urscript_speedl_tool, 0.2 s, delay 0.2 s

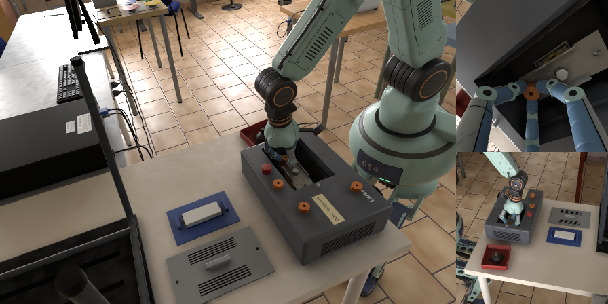R 113 590 646, 15 98 15, -69 21 -70, 19, tips 0 -18 147, 14 7 146, -15 9 146. Base. Camera 664, -6 65 76, 100 9 0

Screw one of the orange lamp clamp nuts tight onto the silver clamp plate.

speedl(in_tool([0.004, -0.003, -0.003, 0.01, -0.18, -0.89]), a=5)
rq_move(213)
set_thumb([0.000, -0.028, 0.006])
set_index([0.030, 0.014, 0.008])
set_middle([-0.029, 0.018, 0.008])
set_base([0.000, 0.000, 0.00])
